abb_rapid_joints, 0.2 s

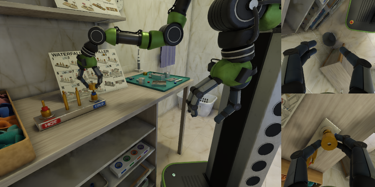R joints -11 15 82 -9 -61 -165, 609 -132 115, -5 0 -100, -100 4 5, 31, tips 0 -23 144, 12 25 146, -12 25 146. L joints 0 -44 136 0 -110 0, 210 220 132, 37 0 -93, -93 0 -37, 60, tips 0 39 145, 12 -38 146, -12 -38 146. Torso joints 768. Base. Camera 393 521 314, -4 -93 -36, -100 5 -2
T_ROB_R: MoveAbsJ [-11.0,15.0,82.1,-9.0,-61.2,-165.1], vmax, fine, tool0;
T_ROB_R: g_MoveTo 31.5;
T_ROB_R: Set_thumb [0.0,-23.5,144.4];
T_ROB_R: Set_index [11.5,25.3,146.4];
T_ROB_R: Set_middle [-11.5,24.9,146.3];
T_ROB_L: MoveAbsJ [0.1,-43.9,135.7,0.1,-109.7,-0.3], vmax, fine, tool0;
T_ROB_L: g_MoveTo 59.6;
T_ROB_L: Set_thumb [0.0,38.9,145.2];
T_ROB_L: Set_index [11.5,-37.8,146.5];
T_ROB_L: Set_middle [-11.5,-37.8,146.5];
Set_torso [767.5];
Set_base [0.0,0.0,0.0];

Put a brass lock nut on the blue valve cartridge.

T_ROB_R: MoveAbsJ [-11.0,15.0,81.0,-9.1,-60.1,-164.8], vmax, fine, tool0;
T_ROB_R: g_MoveTo 16.8;
T_ROB_R: Set_thumb [0.0,0.2,134.8];
T_ROB_R: Set_index [11.5,3.7,138.6];
T_ROB_R: Set_middle [-11.5,3.3,138.5];
T_ROB_L: MoveAbsJ [0.0,-43.9,135.7,0.1,-109.7,-0.2], vmax, fine, tool0;
T_ROB_L: g_MoveTo 60.5;
T_ROB_L: Set_thumb [0.0,39.3,145.1];
T_ROB_L: Set_index [11.5,-38.6,146.5];
T_ROB_L: Set_middle [-11.5,-38.6,146.5];
